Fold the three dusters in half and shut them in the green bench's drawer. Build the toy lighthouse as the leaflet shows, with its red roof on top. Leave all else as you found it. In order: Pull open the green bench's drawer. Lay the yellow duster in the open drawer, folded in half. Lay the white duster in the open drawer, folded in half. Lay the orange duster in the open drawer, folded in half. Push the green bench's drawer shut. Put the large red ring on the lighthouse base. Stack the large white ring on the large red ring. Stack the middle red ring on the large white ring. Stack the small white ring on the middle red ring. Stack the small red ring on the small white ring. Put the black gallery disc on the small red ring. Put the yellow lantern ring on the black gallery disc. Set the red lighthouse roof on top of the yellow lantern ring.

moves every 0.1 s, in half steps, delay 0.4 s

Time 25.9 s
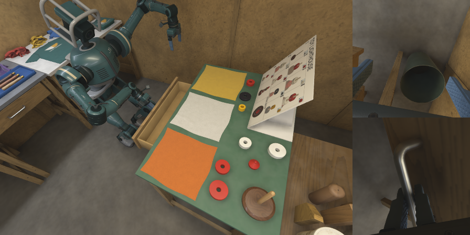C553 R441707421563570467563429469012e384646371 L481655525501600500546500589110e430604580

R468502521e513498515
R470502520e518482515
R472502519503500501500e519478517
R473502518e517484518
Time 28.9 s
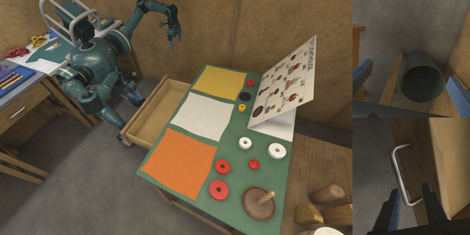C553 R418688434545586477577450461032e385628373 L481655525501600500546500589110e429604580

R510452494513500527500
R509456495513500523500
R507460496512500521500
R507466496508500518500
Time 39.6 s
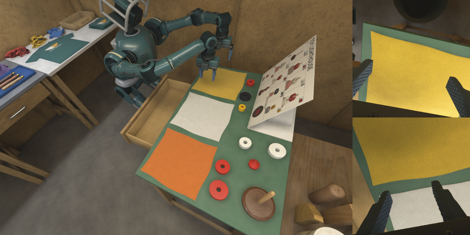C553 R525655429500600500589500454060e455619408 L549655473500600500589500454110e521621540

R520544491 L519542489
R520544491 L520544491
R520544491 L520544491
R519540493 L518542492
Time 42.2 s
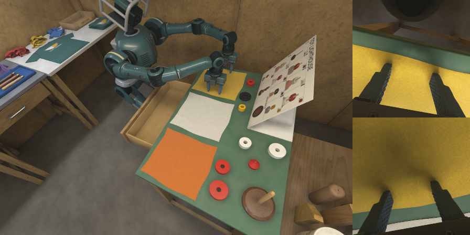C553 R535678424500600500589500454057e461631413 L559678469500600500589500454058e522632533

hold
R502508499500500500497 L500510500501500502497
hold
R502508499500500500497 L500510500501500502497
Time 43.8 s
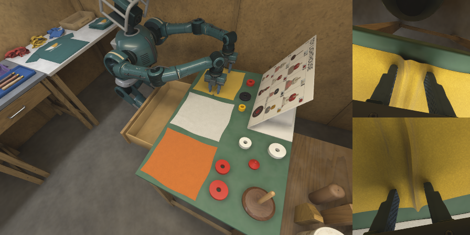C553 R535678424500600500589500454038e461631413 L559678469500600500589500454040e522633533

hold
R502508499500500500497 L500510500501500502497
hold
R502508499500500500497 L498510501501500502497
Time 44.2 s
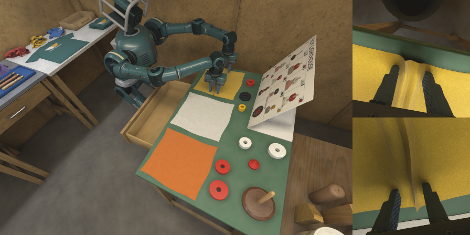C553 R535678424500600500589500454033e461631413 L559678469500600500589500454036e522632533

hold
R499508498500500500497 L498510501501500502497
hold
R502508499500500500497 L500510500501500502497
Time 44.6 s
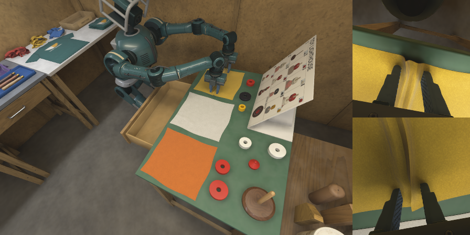C553 R535678424500600500589500454028e461631413 L559678469500600500589500454031e522632533

hold
R502508499501500502497 L500510500501500502497
hold
R502508499500500500497 L498510501501500502497
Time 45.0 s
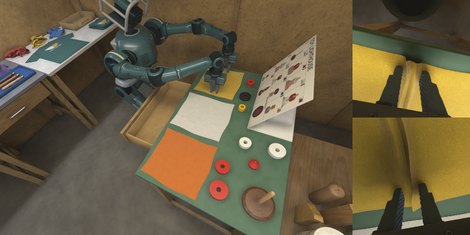C553 R535678424501600500589499454023e461631412 L559678469500600500589500454026e522632533

hold
R499508498500500500497 L500510500501500502497
hold
R502508499500500500497 L500510500501500502497
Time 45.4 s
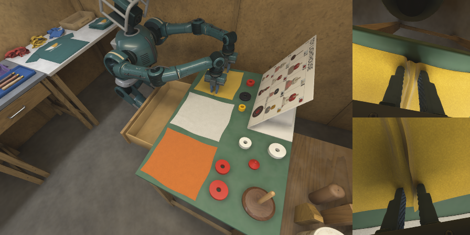C553 R535678424500600500589500454018e461631413 L559678469500600500589500454021e522632533

hold
R500508500501500502497 L499510503500500500497
hold
L499510503501500502497
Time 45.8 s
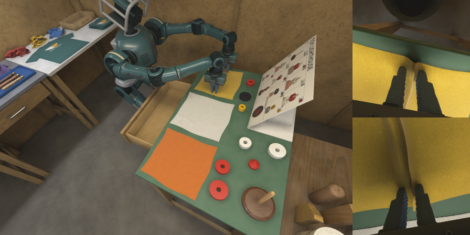C553 R535678424501600500589500454013e461631413 L559678468500600500589500455016e522632533

hold
L500510500501500502497
hold
hold
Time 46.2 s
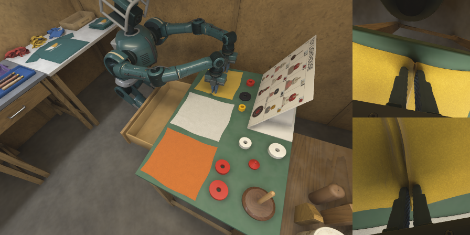C553 R535678424500600500589500454007e461631413 L559678468501600500589499454011e522632533

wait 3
R498508501499500503497 L500510500501500502497
hold
R498508501
L500510500500500500504
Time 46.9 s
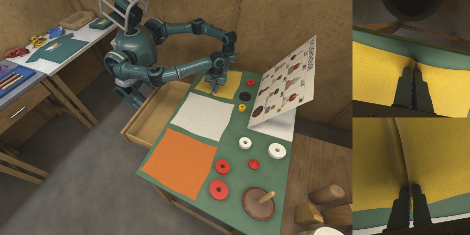C553 R535678424501600500589500454007e461631413 L559678469501600500589499454004e522632533

R498508501501500502497
hold
hold
R498508501501500502504
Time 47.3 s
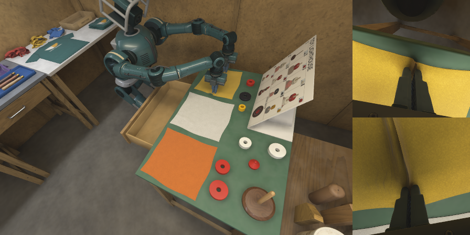C553 R535678424500600500589500454002e461631413 L559678469500600500589500454003e522632533

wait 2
R498500501 L500502500
R498490501 L498492501e501490497
R498480501500500500500 L498482501e498484501
R498472501 L498474501
R498470501 L501470502
R500468500 L500468500
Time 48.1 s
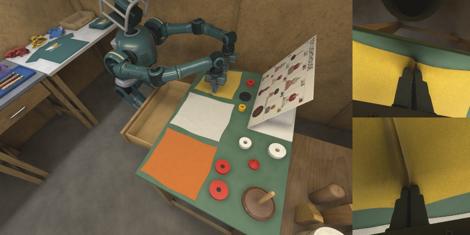C553 R535678424500600500589500454002e461631413 L559678469500600500589500454003e522632533

R500466500 L498464501
R498462501 L498464501
R497462502 L497460502
R495460503 L495460503
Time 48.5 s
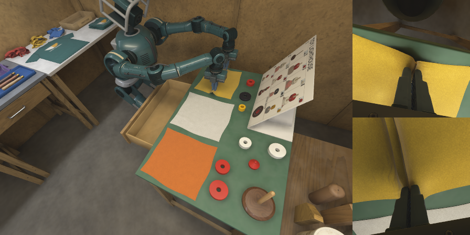C553 R535672424500600500589500454002e461628414 L559672469500600500589500454003e521629533

R493460504 L493460504
R493460504 L491460505
R490462503 L490462506501500502500
R489462504 L488462507
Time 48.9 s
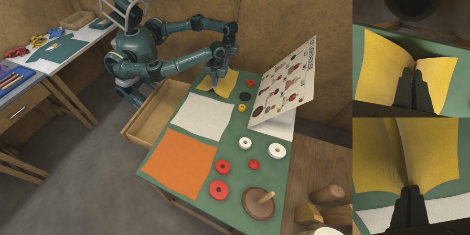C553 R535665425500600500589500454002e461624415 L558665469500600500589500454003e520626532

R487462505 L488464507
R488464507 L486466508e496476509
R488468507 L486468508
R488470507 L488468507
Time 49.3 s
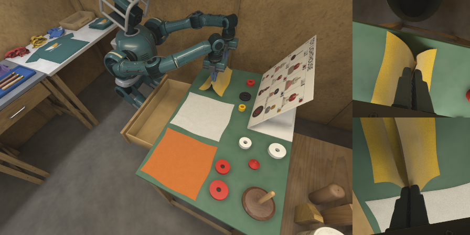C553 R533656425500600500589500454002e461620416 L556656470500600500589500454003e520622532

R489472504 L490472506
R491474505 L490476506
R493478504 L491478505
R493482504 L493480504
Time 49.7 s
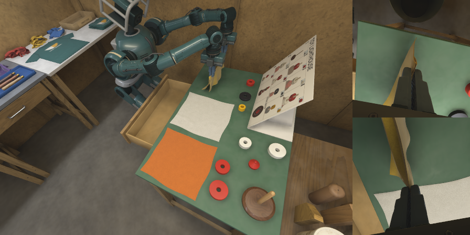C553 R530648427500600500589500454002e459616416 L553648472500600500589500454003e519617534

Le497488502
R498496501 L498498501
R500500500
L500500500
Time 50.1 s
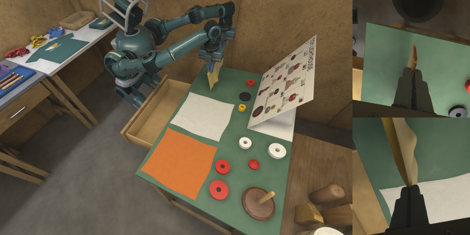C553 R528643428500600500589500454002e458614416 L551643473500600500589500454003e518615535

hold
hold
hold
hold
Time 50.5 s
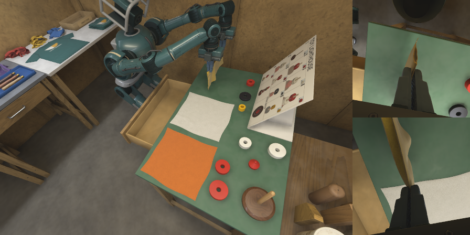C553 R528642428500600500589500454002e458613416 L551642473500600500589500454003e518613535

hold
hold
hold
hold
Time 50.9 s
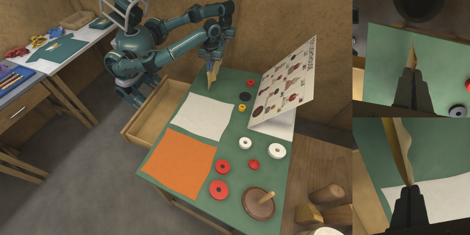C553 R528642428500600500589500454002e458613416 L551642473500600500589500454003e518613535

hold
hold
hold
hold
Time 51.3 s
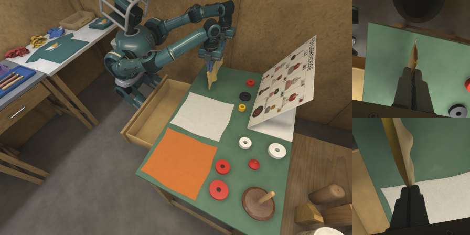C553 R528642428500600500589500454002e458613416 L551642473500600500589500454003e518613535

hold
B500499500
B500497500
B500493500
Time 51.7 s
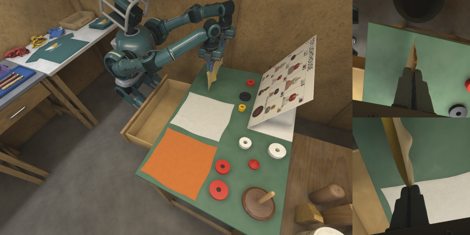C553 R528642428500600500589500454002e458613416 L551642473500600500589500454003e518613535

B500488500
B500484500
B499480500
B499476500
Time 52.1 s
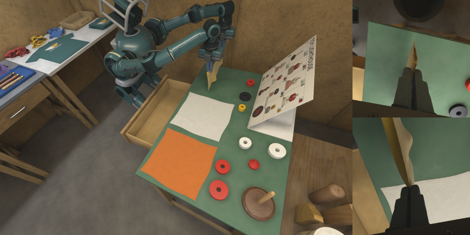C553 R528642428500600500589500454002e458613415 L551642472500600500589500454003e518613534

B500472500
B500469500
B500466500
B499464500
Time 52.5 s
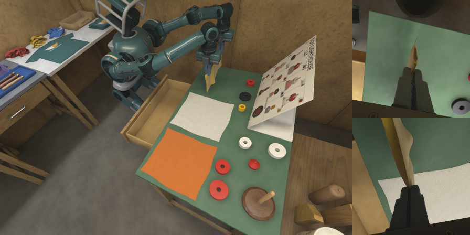C553 R524642421500600500589500454002e455613410 L547642466499600500589500454003e515613529

B500463500
B500462500
B500461499
B499461499
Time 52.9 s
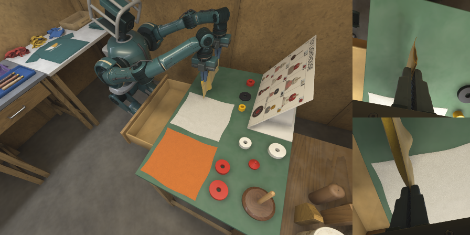C553 R518642409500600500589500454002e449613399 L541642454500600500589500454003e509613518

B499462500
B500463500
B500464500
B500466500
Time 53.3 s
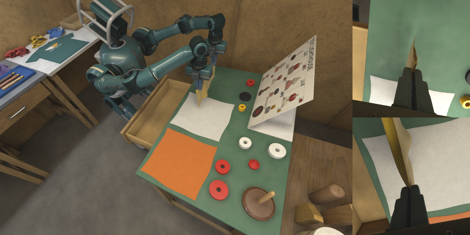C553 R510642394500600500589500454002e441613384 L533642439500600500589500454003e501613503

B499469500
B499472500
B500475500
B500478500
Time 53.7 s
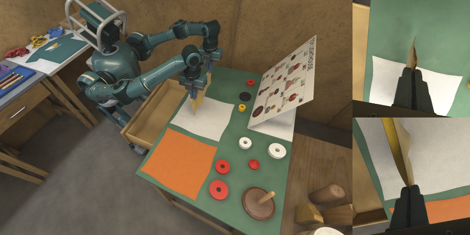C553 R503642381500600500589500454002e434613370 L526642425500600500589500454003e494613489

B500483500
B500487500
B500492500
B500496500
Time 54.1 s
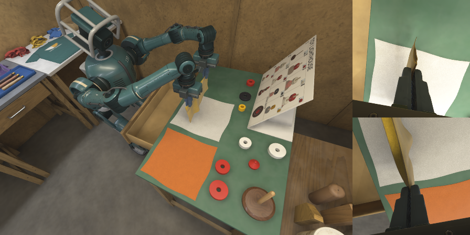C553 R498642372500600500589500454002e428613359 L521642416500600500589500454003e488613478

hold
hold
hold
hold
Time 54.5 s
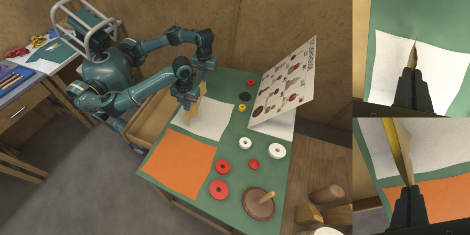C553 R495642366500600500589500454002e425613354 L518642411500600500589500454003e485613473

E502513
E506537
E510561
E511568
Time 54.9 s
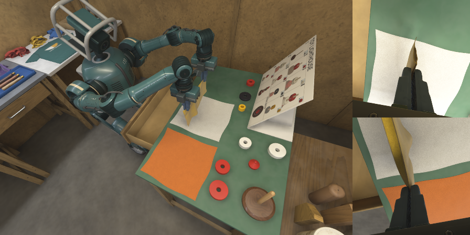C553 R495642366500600500589500454002e425613354 L518642411500600500589500454003e485613473

E509552
hold
hold
hold
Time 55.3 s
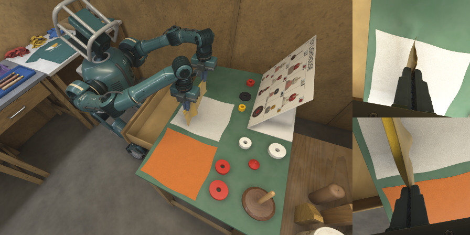C553 R495642366500600500589500454002e425613354 L518642411500600500589500454003e485613473

hold
hold
hold
R491500505 L491500505
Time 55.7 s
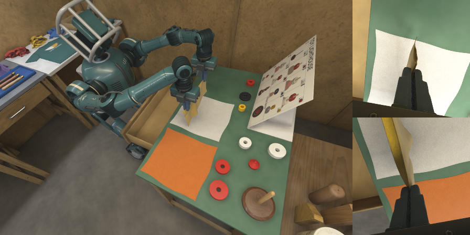C553 R495642366500600500589500454002e425613354 L518642411500600500589500454003e485613473

R482500509e485494480 L482500509e503494523
R475500513e478486475 L475500513e502486530
R472500512e476482476 L473500514e499480534
R469500514e475482477 L470502516e499482534
R468500516e475486477 L468500516e501488533
R464500518e473484478 L465500520e502494535
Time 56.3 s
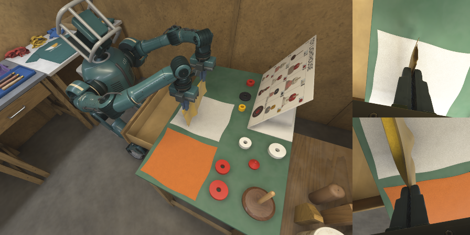C553 R493642367500600500589500454002e424612352 L517642412500600500589500454003e486613475

R463500519e471480479 L463500519
R461502520e471486479 L459502521
R458502519 L457500522
R456502520 L457500522
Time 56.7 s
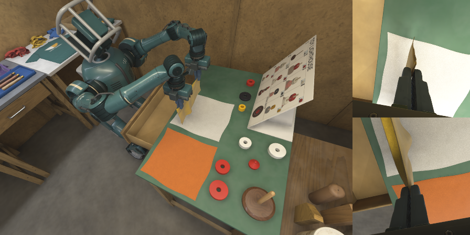C553 R487642370500600500589500454002e419609347 L510643415500600500589500454003e486609482

R457500522 L457502522
R459506521 L457508522
R461514520 L461512520500500500500
R466520517499500498500 L466520517499500498500
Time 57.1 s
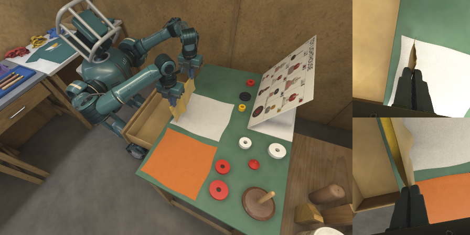C553 R479643374500600500589500454002e413606342 L502643419500600500589500454003e486609489

R472526515497500495500 L472526515497500495500
R479532511495500491500 L479532511496500493500
R484538508495500491500 L484538508495500491500
R489542505495500491500 L490544507495500491500e502510521
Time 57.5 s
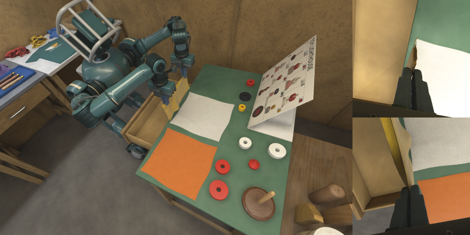C553 R470644379500600500589500454002e409606338 L493644423500600500589500454003e487610495

R493544504496500493500 L493544504496500493500
R496544500497500495500 L496542502496500493500
R497544499497500495500 L498544501497500495500
R500540500497500495500 L498540501497500495500
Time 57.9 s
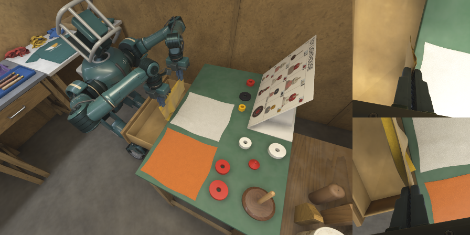C553 R465651381506600497589494454002e405608335 L488651426505600497589494454003e487612501

R500538500497500495500 L501536502497500495500
R500534500497500495500 L500534500497500495500
R502532499497500495500 L500534500498500496500
R502528499 L502528499498500496500
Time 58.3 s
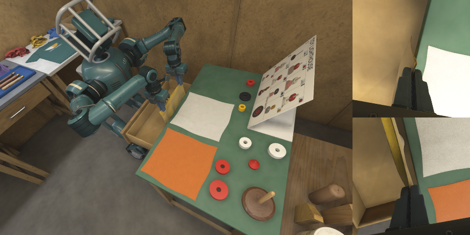C553 R464660382510599494588488455002e404611332 L487660426510599495588488454003e488615503

R500524500499500498500 L502522499
R500512500499500498500 L500514500499500498500
R500504500
hold
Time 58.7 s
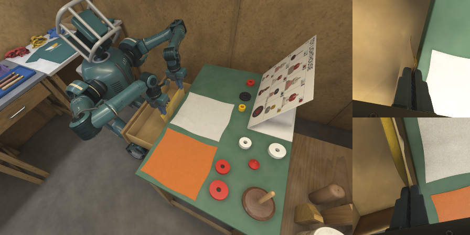C553 R464668382514599493588484455002e405614331 L487668426514599493588484455003e489618504

hold
hold
hold
hold
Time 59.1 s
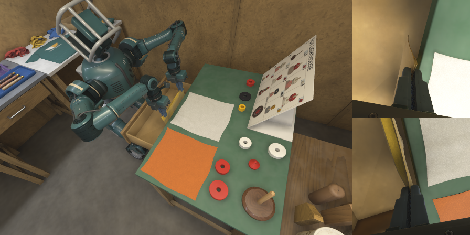C553 R464671382515599492588483455002e405615330 L487671426515599492588483455003e489620505

hold
hold
hold
hold
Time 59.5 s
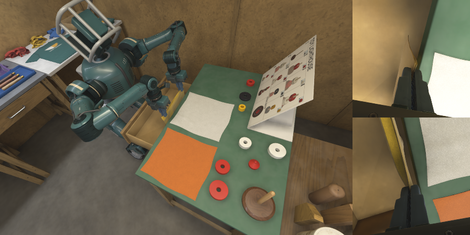C553 R464671382515599492588483455002e405615330 L487671426515599492588483455003e489620505

R500508500 L500506500
R500514500 L500514500
R499520498 L500520500
R500520500 L500522500
R498522501 L498522501
R498524501 L499524503
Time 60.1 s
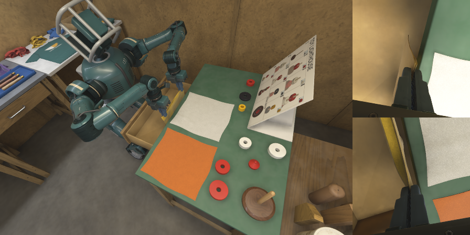C553 R464671382515599492588483455002e405615330 L487671426515599492588483455003e489620505

R496528500 L497526504
R495528503 L495526503
R491526505 L491526505
R488526506501500502500 L488526506501500502500
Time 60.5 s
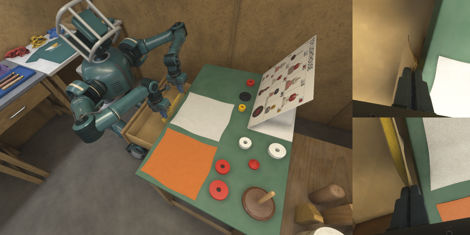C553 R464675382515599492588483455002e405617330 L487676426515599492588483455003e490622505

R484528508 L484528508
R482526509502500504500 L480528510502500504500
R479526511502500504500 L479526511502500504500
R477526512502500504500 L477526512502500504500
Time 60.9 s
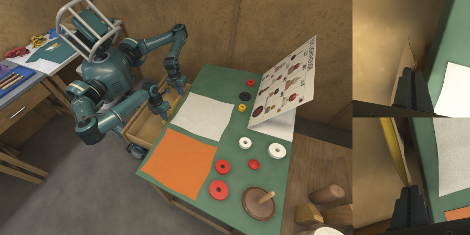C553 R463681382515599492588483455002e406620330 L486681427515599492588483455003e490625505

R475528513502500504500 L477526512502500504500
R477526512502500504500 L476526515502500504500
R474528511502500504500 L476528515502500504500
R475528513502500504500 L477528512502500504500
